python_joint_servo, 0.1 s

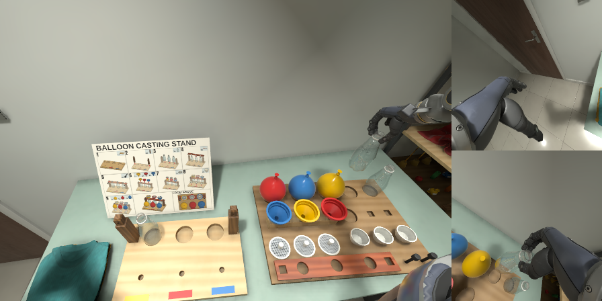R joints 72 73 -51 62 67 -76 -22, 536 -566 1128, 4 -4 -100, 100 0 4, 24, tips 15 28 124, 23 66 125, 7 67 125, -10 41 57, -22 41 52. L joints 50 95 64 84 -54 -107 -68, 162 682 1245, 0 0 -100, -60 -80 0, 96, tips 15 12 123, 21 -106 124, 4 -106 125, -13 -107 122, -28 -104 102. Torso joints 681. Base. Camera 114 -11 1546, 71 -9 -70, -13 -99 0
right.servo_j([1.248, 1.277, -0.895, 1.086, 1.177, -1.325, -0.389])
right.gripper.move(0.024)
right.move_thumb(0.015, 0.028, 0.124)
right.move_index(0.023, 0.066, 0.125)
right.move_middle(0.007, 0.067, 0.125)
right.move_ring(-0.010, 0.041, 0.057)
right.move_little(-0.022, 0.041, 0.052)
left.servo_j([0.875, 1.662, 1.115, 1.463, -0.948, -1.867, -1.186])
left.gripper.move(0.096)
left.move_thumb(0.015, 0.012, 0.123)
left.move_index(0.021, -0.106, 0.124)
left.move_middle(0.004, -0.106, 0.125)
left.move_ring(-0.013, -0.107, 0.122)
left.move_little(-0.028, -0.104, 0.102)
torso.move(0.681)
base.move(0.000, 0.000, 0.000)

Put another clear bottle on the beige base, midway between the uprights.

right.servo_j([1.239, 1.287, -0.880, 1.236, 1.153, -1.361, -0.278])
right.gripper.move(0.009)
right.move_thumb(0.016, 0.040, 0.121)
right.move_index(0.023, 0.061, 0.124)
right.move_middle(0.006, 0.060, 0.123)
right.move_ring(-0.011, 0.042, 0.057)
right.move_little(-0.021, 0.041, 0.052)
